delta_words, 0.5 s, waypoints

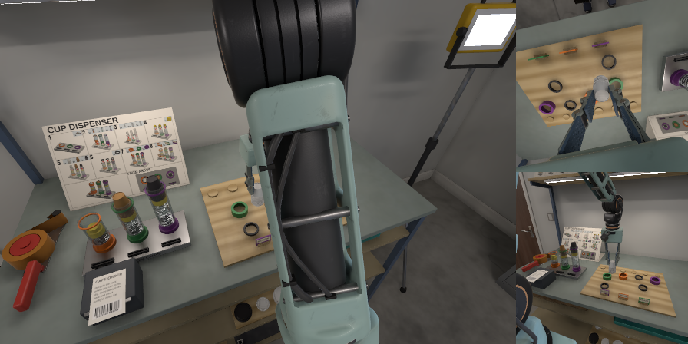R -1 515 542, -5 99 12, -90 1 -43, 32. Base. Camera 692, 0 65 76, 100 0 0

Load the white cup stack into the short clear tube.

R left 179 up 35 near 72 tipaway 0 close 6 B500500500
